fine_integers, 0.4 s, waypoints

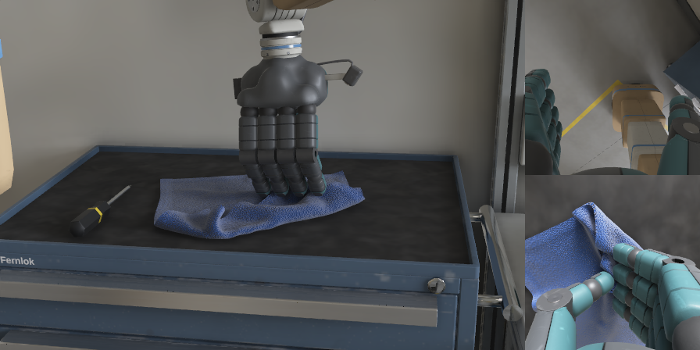R 261 -662 48, -15 3 -99, -58 81 12, 0, tips 0 -12 177, 43 11 182, 14 11 182, -14 11 182, -43 11 182. L 652 241 98, 0 0 -100, 0 -100 0, 156, tips 0 97 180, 43 -93 183, 14 -93 183, -14 -93 183, -43 -93 183. Camera -586 -41 407, 79 -53 -32, -56 -82 -3
26077,-66225,4769,9287,-28538,-1163,0,0,-1177,17665,4273,1123,18206,1424,1128,18208,-1424,1128,18208,-4273,1118,18204,65235,24105,9775,-31393,2,40,15640,0,9662,18023,4273,-9338,18343,1424,-9338,18343,-1424,-9338,18343,-4273,-9338,18343

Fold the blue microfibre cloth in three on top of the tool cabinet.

26074,-66210,6131,9286,-28542,-1182,0,0,754,16686,4273,183,17804,1424,143,17802,-1424,143,17802,-4273,291,17817,65234,24109,9782,-31386,-1,37,15640,0,9662,18023,4273,-9339,18343,1424,-9339,18343,-1424,-9339,18343,-4273,-9339,18343
